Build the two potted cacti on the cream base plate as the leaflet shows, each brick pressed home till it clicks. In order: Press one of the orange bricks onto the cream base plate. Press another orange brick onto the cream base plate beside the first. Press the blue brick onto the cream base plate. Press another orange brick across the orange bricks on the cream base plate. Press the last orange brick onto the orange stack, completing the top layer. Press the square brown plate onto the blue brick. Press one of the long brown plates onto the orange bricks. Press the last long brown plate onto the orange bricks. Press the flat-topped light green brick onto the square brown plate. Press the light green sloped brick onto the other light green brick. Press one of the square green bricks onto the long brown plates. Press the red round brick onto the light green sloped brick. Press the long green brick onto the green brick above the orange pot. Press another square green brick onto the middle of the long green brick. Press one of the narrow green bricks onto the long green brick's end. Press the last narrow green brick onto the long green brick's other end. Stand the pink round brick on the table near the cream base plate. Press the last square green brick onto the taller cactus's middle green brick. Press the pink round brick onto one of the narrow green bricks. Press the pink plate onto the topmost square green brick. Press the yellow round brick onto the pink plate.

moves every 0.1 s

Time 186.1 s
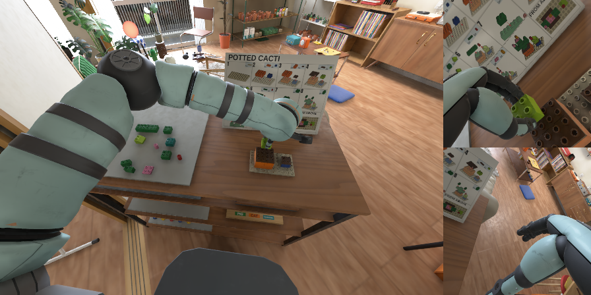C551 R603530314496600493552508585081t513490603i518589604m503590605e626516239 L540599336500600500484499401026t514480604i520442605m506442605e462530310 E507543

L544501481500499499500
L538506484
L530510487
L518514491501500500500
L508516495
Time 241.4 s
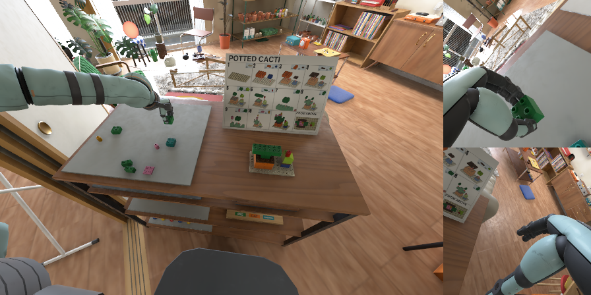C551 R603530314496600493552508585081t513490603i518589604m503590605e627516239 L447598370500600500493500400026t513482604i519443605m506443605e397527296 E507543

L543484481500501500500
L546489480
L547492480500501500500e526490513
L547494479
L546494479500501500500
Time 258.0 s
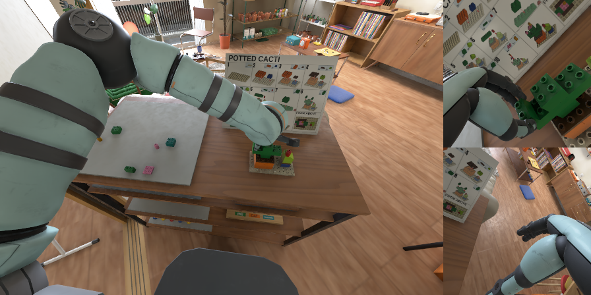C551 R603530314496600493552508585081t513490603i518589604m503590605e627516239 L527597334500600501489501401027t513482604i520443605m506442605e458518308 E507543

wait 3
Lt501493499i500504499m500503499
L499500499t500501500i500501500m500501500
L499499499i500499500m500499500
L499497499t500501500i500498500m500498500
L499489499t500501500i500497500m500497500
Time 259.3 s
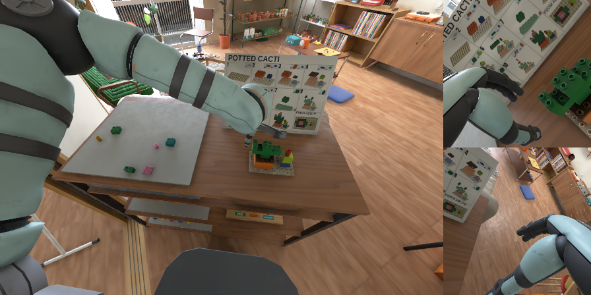C551 R603530314496600493552508585081t513490603i518589604m503590605e626516239 L518588333500600501474501404051t513493604i520429605m506429605e442513307 E507543

L455504495499518500500e443508498
L455506495499517500500e444509493
L455506494499517500500e444510488
L455506494499518500500e445510483
L454505495500518500500
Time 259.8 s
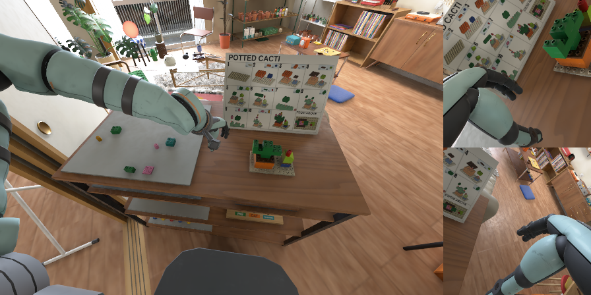C551 R603530314496600493552509585081t513490603i518589604m503590605e627516238 L491592330501600501440501420054t513494604i520428605m506427605e406519299 E507543

L454506495500517500500
L455506495499517500500
L455506495499518501500
L455506495499518501500
L455506495499517500500
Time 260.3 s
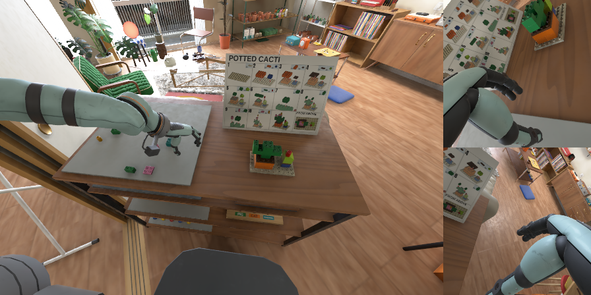C551 R603530314496600493552509585081t513490603i518589604m503590605e627516239 L469595328500600501418501442054t513494604i520428605m506427605e389522286 E507543

L455506495499517500500
L455506496499518500500
L456506496499518500500
L456505495499518500500
L456505495499518501500
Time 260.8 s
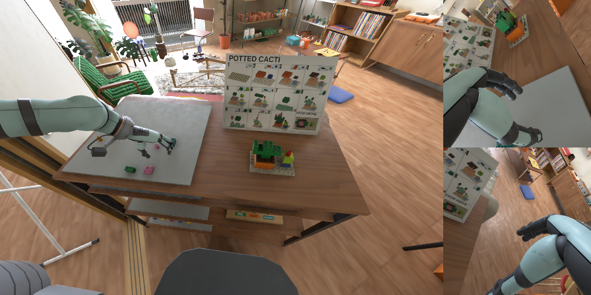C551 R603530314496600493552508585081t513490603i518589604m503590605e627516239 L444599326501600500404501473054t513494604i520428605m506427605e377527271 E507543

L456506495500518501500
L456506495499518500500
L457506496499517500500
L461508496499516500500
L468511496499514501500
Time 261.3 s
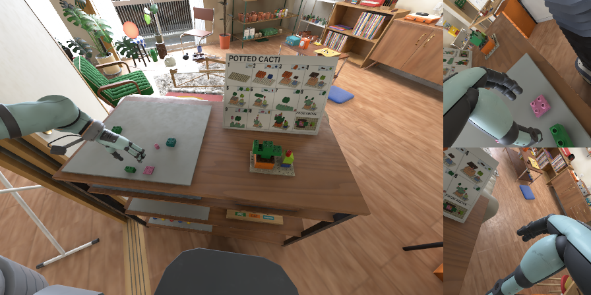C551 R603530314496600493552508585081t513490603i518589604m503590605e627516239 L420603324501600500400501505054t513494604i520428605m506427605e374530266 E507543

L479513497500511501500
L489514498500508501500
L496509499499505501500
hold
L500498499500500500500
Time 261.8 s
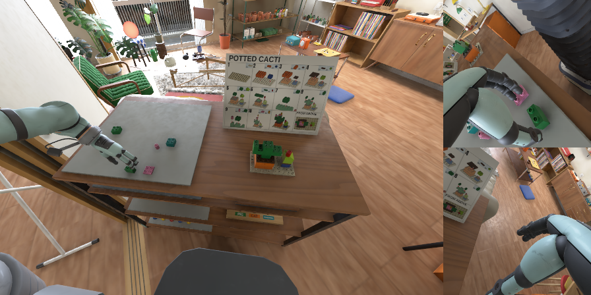C551 R603530314496600493552508585081t513490603i518589604m503590605e627516239 L414609323500600499402500518054t513494604i520428605m506427605e375532268 E507543

hold
L500500499t500496500i500503500m500503500
L501507500t500493500i500505500m500505500
L502513500
L501514499t500494500i500505500m500505500
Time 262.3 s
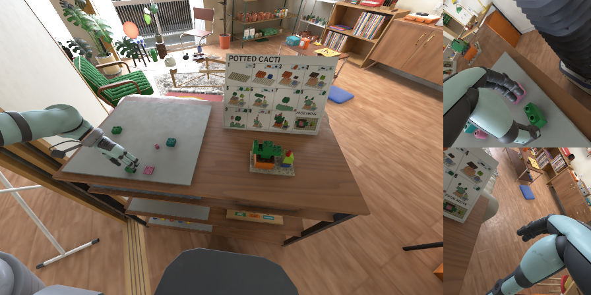C551 R603530314496600493552508585081t513490603i518589604m503590605e627516239 L414613323500600499402500518045t513489604i520432605m506431605e375533270 E507543

L500511499t500496500i500505500m500505500
L500507499t500496500i500505500m500505500
L501504499t500496500i500505500m500505500
Lt500496500i500505500m500504500
L500499499i500505500m500504500
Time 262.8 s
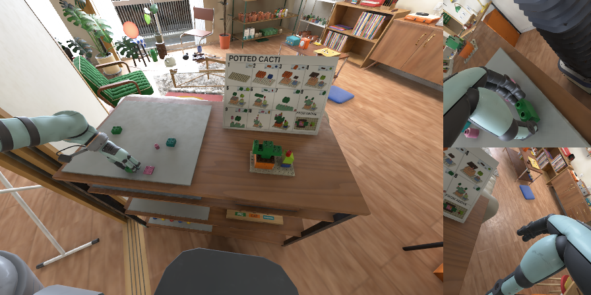C551 R603530314496600493552508585081t513490603i518589604m503590605e627516239 L415617323500600499402500518032t513484604i520439605m506438605e375535271 E507543

Lt500497500i500505500m500504500
Lt500500501i500506500m500504500
Lt500501500i499500500m500505500
L500497499t500496500i499502500m500501500
L500488499t501489498i499503499m500501499
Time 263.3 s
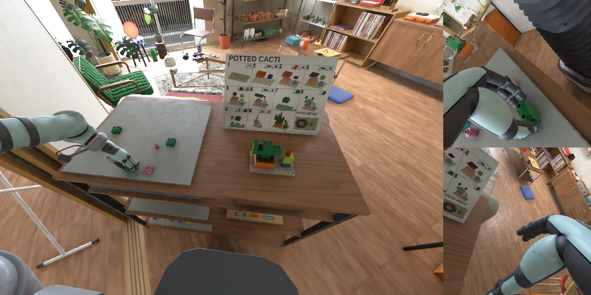C551 R603530314496600493552508585081t513490603i518589604m503590605e627516239 L414617323500600500402500518030t513485605i520442606m506443605e375535271 E507543

L500478499t501484497i499507498m500503498
L503472499500496500500m500505498
L507470499500491500500t501486497i499509498m499507498
L517468500500488500500
L529468501500486500500
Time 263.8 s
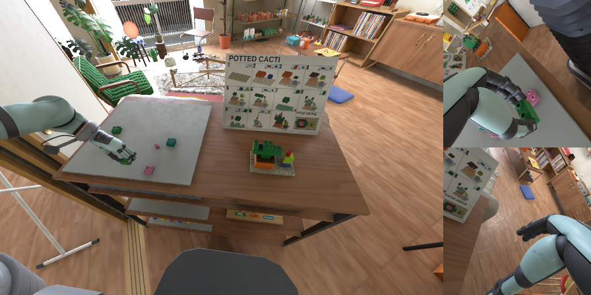C551 R603530314496600493552508585081t513490603i518589604m503590605e627516239 L418602324500600500400500506027t512482604i520443606m505442605e374530265 E507543

L540476502500485500500
L548484502500484499500
L551490502500483499500
L552493502500483500500e510495520
L552494502500483499500
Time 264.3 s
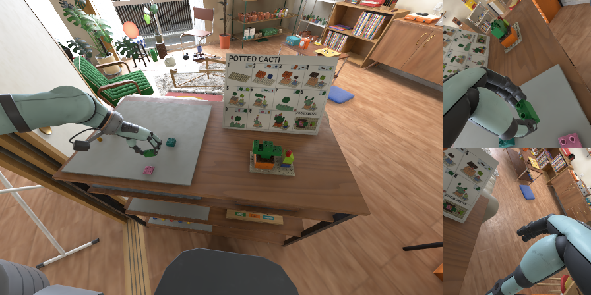C551 R603530314496600493552508585081t513490603i518589604m503590605e627516239 L444594325499600499403499475027t512482605i520443606m505442605e376527270 E507543

L553493502501483499500
L553494501501483500500
L552494502501483500500
L552494502501483499500
L553494502501483499500
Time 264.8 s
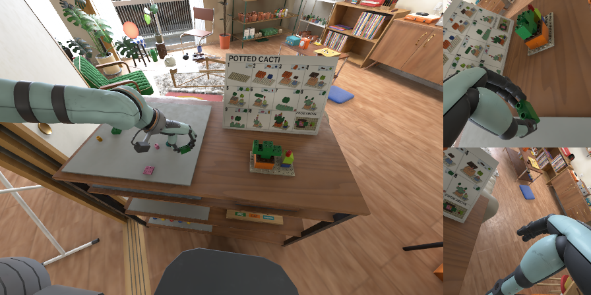C551 R603530314496600493552508585081t513490603i518589604m503590605e627516239 L473592327500600499416499445027t512482605i520443606m505442605e389523287 E507543

L552494502501483500500e546492537
L552494503501483500500e551490534
L552494503501483500500
L552494502501483500500
L552494502501483500500
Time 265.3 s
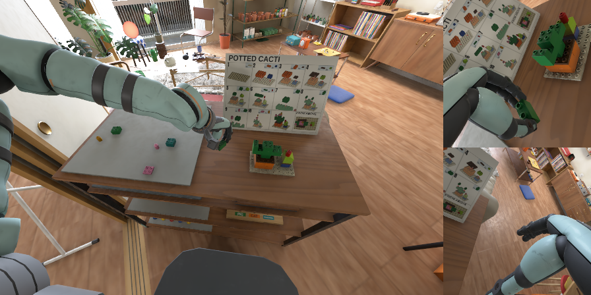C551 R603530314496600493552508585081t513490603i518589604m503590605e627516239 L501589329500600499438499422027t512482605i520443606m505442605e417518304 E507543

L552494502501483500500
L551495503501483500500
L551495503501483500500
L550494502501484500500
L547495502501484500500
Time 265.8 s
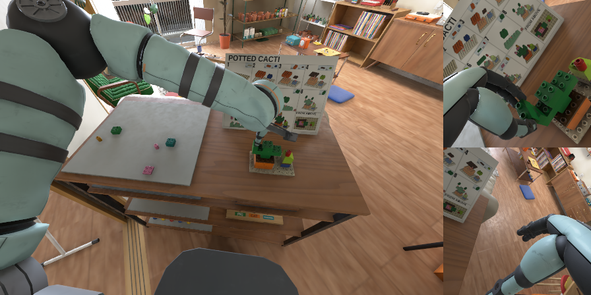C551 R603530314496600493552508585081t513490603i518589604m503590605e626516239 L530586330499600499466499406027t512482605i520443606m505442605e452515307 E507543

L542498502502486500500
L534503501502488499500
L522509501501491499500
L512513501500493500500
L504512500
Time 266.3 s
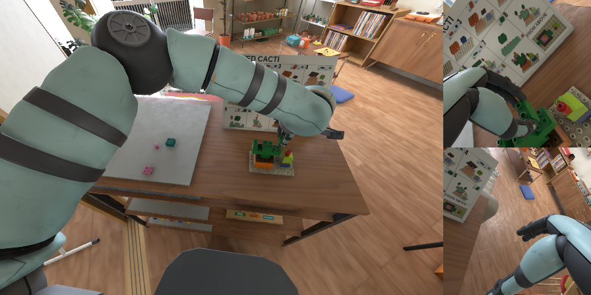C551 R603530314496600493552508585081t513490603i518589604m503590605e626516239 L547590332500600499487499401027t512482605i520443606m505442605e473519303 E507543

L500508499501499500500
L499506499
L499506499
L499504499
L499501499
